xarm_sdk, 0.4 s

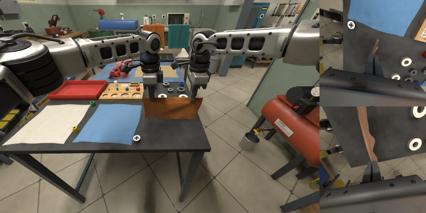R 543 -136 146, 0 0 -100, 100 1 0, 2. L 542 33 146, -1 0 -100, 100 1 -1, 2. Base. Head 0 39. Camera 126 0 437, 78 0 -63, 0 -100 0
right.set_servo_cartesian([543.5, -136.4, 146.2, -179.8, -0.2, 90.5])
right.set_gripper_position(16)
left.set_servo_cartesian([542.0, 32.8, 145.9, -179.7, 0.1, 90.5])
left.set_gripper_position(17)
base.move(0.0, 0.0, 0.0)
head.move(0.0, 39.0)

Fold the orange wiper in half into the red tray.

right.set_servo_cartesian([509.6, -123.0, 174.7, -179.7, -0.1, 90.6])
right.set_gripper_position(5)
left.set_servo_cartesian([508.5, 46.1, 174.4, -179.6, 0.2, 90.5])
left.set_gripper_position(0)
head.move(0.1, 39.0)
